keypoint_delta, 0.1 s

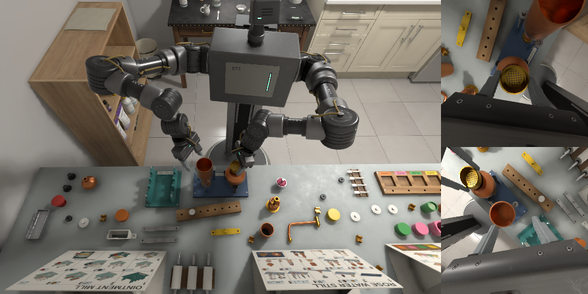R -100 818 464, 23 96 -13, -49 0 -87, 73. L 79 899 483, -25 97 -7, -27 0 96, 57. Base. Camera 1090, 1 84 54, 100 -1 0

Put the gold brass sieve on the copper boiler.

R500500500 L500508500502500490497500509 B500500500
